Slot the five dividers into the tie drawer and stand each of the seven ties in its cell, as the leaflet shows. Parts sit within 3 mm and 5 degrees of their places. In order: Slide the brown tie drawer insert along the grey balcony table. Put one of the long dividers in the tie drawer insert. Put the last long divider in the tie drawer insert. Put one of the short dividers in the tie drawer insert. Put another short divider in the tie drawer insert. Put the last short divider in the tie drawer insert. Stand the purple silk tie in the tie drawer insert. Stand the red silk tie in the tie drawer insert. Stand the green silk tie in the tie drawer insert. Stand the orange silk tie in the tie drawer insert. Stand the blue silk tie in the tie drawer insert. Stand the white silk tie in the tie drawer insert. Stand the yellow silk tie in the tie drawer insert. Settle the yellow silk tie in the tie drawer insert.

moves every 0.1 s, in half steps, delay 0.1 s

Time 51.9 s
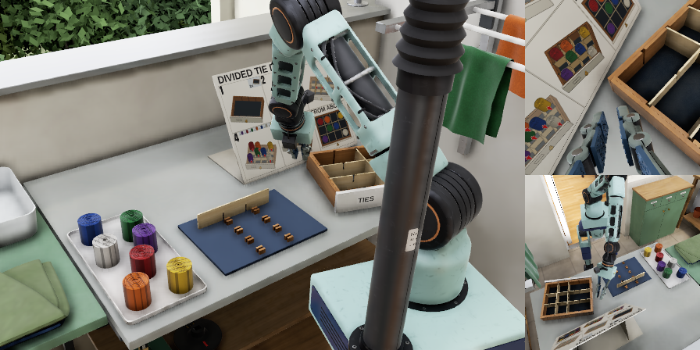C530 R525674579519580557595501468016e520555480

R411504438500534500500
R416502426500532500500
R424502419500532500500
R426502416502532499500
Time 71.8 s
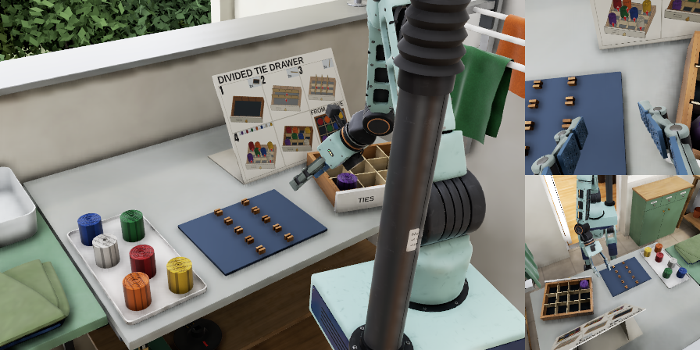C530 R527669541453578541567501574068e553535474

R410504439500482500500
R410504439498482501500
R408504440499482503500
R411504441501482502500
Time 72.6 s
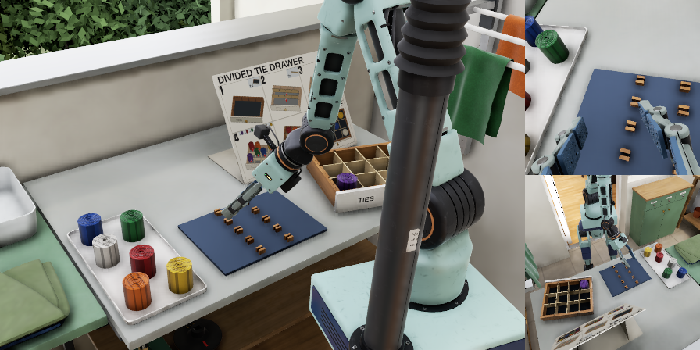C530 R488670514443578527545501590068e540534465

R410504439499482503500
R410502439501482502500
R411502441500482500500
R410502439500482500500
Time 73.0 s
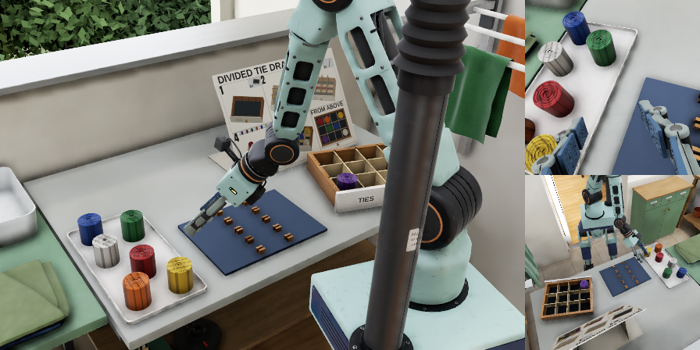C530 R468671501440577520533501594068e531536461

R412504440501482502500
R424504449501484502500
R442500459500488500500
R464500474498492501500
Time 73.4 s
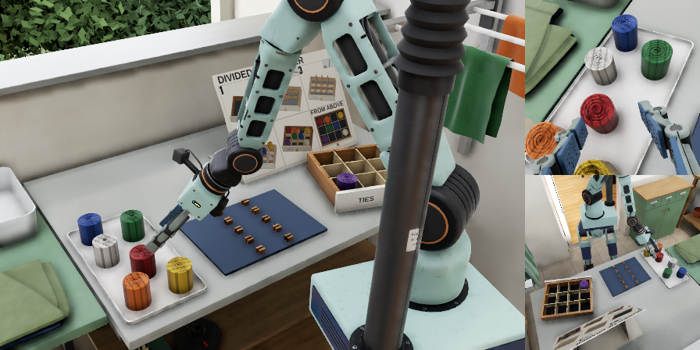C530 R450672488438577513520501598068e524539458

R485500490
hold
hold
hold
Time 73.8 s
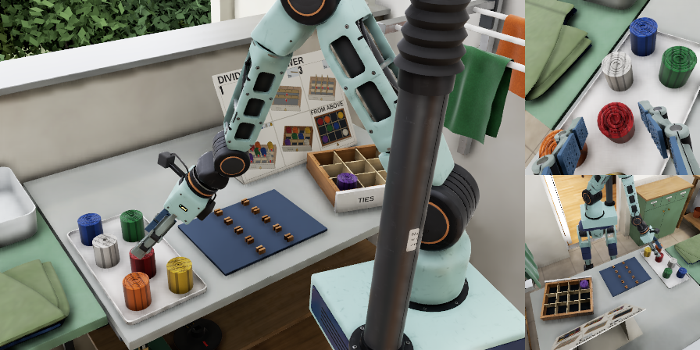C530 R445672485437577510517501599068e523540458

R489512502
R481526504
R484534504
R494532501
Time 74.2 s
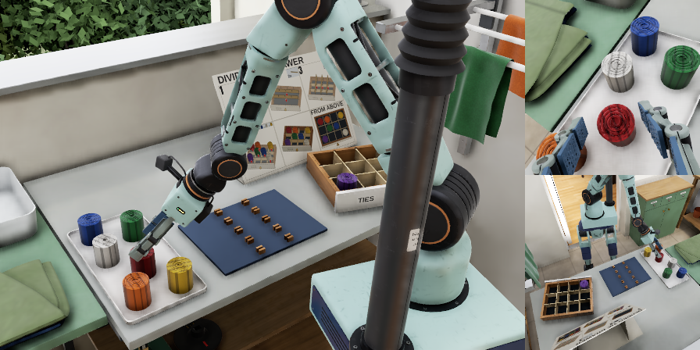C530 R443675485437577510517501599068e520542459

R500518500
hold
hold
hold
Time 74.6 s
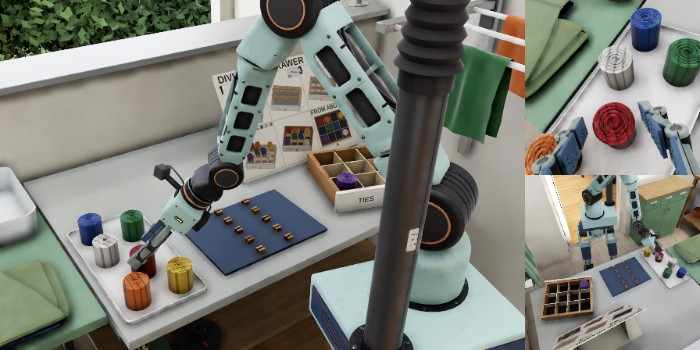C530 R443679485437577510517501599068e516545460

R500500500502500499475
hold
hold
hold
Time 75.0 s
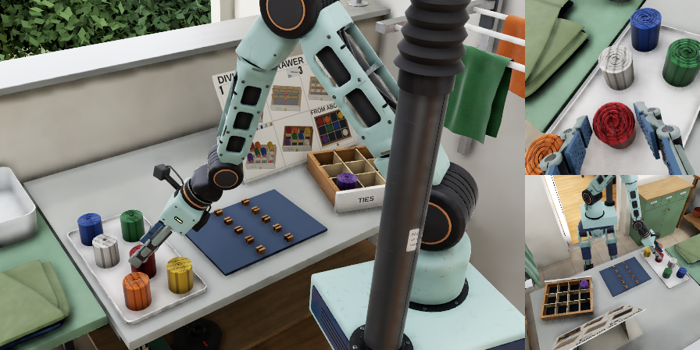C530 R443679485437577510517501599051e516545459

hold
hold
R501498502
R502476503e517484493
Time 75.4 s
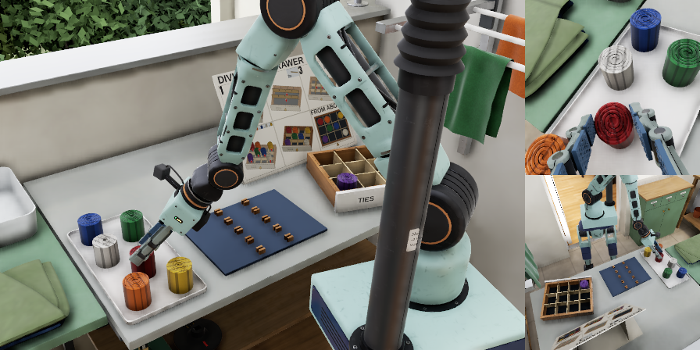C530 R443679485437577510517501599046e516545459

R508450509500502500496
R525436523500508500500
R542436541498512501500
R553442552498512501500
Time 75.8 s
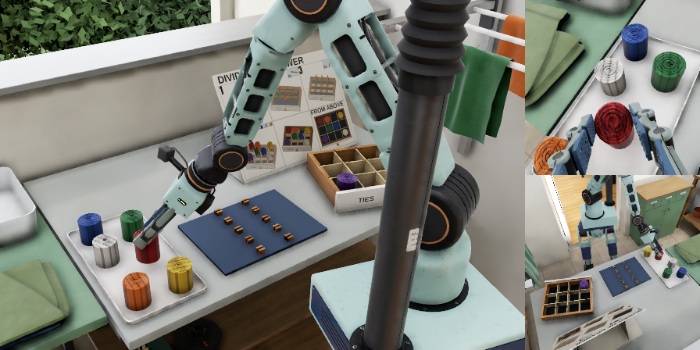C530 R446669489438577513521501598045e524539458

R558452561500512500500
R566470566500514500500
R571484572500514500500
R576494576500514500500e531494514
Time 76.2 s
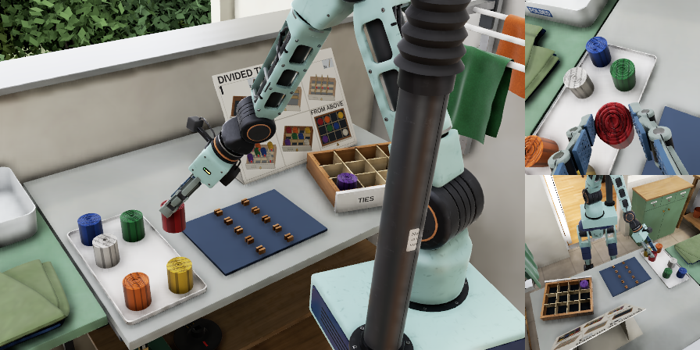C530 R460660503439577519531501595045e539533460

R575500575500514500500e524498514
R572500574500514500500e523500517
R576500576500516500500
R576500576500516500500
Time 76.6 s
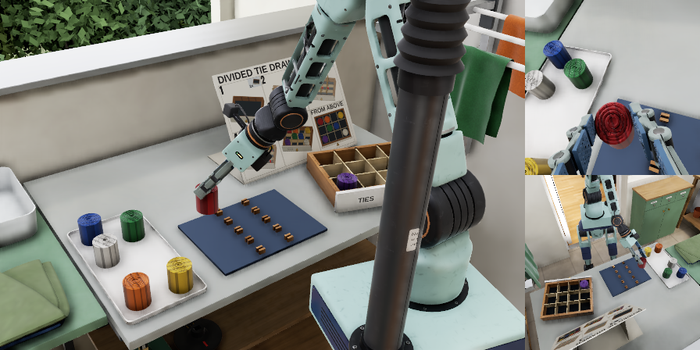C530 R476659519441577525540501592045e545532463

R575500575502514499500
R575500575502514499500
R575500575500516500500
R577498578500516500500
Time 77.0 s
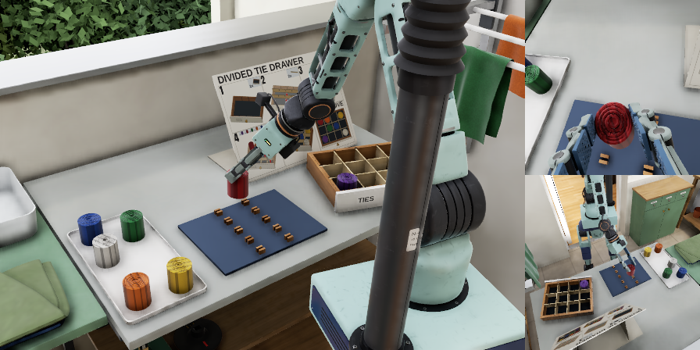C530 R492659536444577531550501586045e550533468

R576498576502514499500
R577500574502514499500
R575500575500516500500
R577498578500516500500
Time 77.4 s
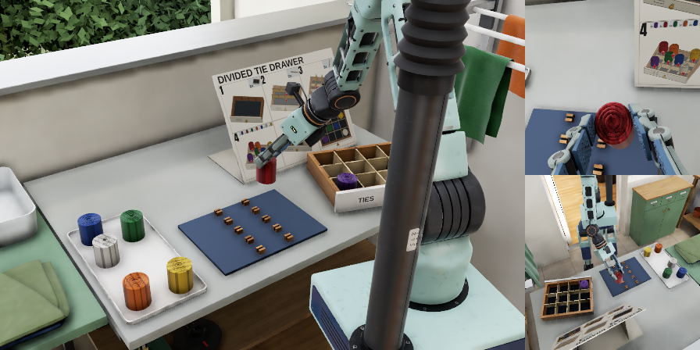C530 R509659552448577537559501581045e555535474

R575500575500514500500
R577500574502514499500
R575498575502516499500
R575498575502516499500
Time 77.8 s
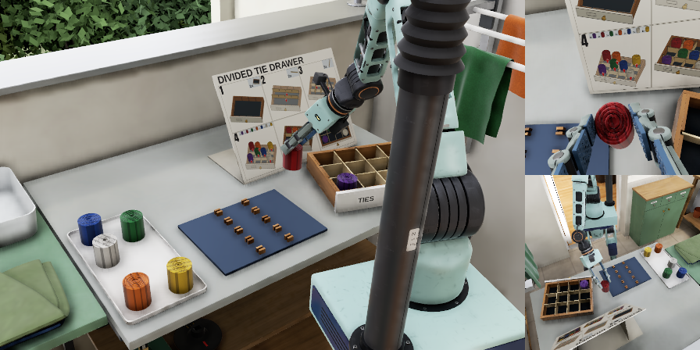C530 R525660569452577542568501574045e558539481

R575498575500514500500
R575498575502514499500
R574502573502514499500
R557514555502512499500
